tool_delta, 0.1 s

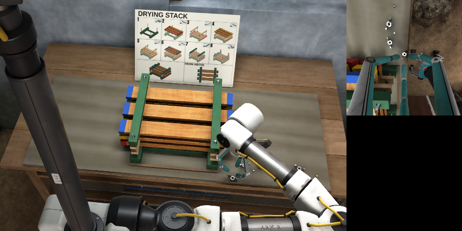R 195 1220 663, -1 100 -1, -54 -1 -84, 30, tips 0 -21 200, 19 11 199, -18 11 199. Base. Camera 1302, -1 81 59, 100 1 0

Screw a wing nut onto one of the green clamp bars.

R500500528501500500501t500500499i500500500m501500500 B500500500
